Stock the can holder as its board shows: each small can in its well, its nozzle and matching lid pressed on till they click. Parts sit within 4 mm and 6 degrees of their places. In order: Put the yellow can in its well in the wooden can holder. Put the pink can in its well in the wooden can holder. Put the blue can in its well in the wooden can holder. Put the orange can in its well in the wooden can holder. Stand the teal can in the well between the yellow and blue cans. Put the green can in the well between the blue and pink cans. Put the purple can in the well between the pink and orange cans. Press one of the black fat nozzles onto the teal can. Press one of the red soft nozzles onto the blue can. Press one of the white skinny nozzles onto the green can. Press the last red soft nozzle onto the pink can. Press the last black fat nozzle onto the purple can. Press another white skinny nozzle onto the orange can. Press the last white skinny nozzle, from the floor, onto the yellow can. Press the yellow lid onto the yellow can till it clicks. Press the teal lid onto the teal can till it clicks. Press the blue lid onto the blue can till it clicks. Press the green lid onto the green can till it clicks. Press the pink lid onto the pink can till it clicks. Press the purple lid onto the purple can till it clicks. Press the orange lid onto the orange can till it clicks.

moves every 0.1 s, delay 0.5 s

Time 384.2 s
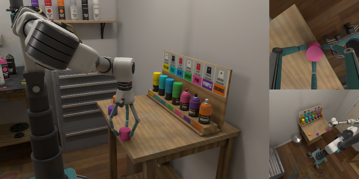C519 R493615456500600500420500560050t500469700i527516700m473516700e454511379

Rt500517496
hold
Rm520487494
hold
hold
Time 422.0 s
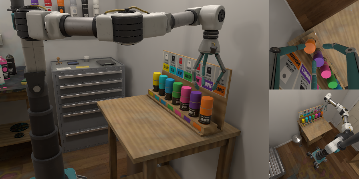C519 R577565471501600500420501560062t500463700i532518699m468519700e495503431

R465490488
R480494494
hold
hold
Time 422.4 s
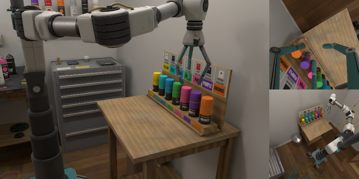C519 R558557462501600500420501560062t500463700i532518699m468519700e485502410

hold
hold
hold
hold
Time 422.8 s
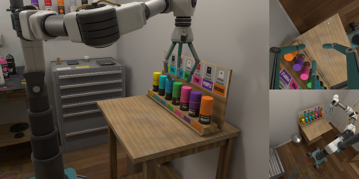C519 R547554458501600500420501560062t500463700i532518699m468519700e478500400

hold
R499498501
hold
hold
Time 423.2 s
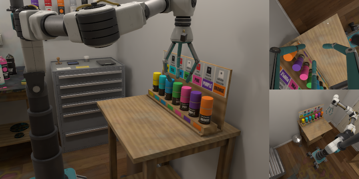C519 R547554458500600500420500560062t500463700i532518699m468519700e478500400

hold
hold
hold
hold
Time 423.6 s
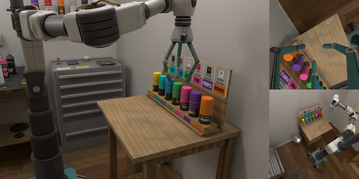C519 R547554458500600500420500560062t500463700i532518699m468519700e478500400

done
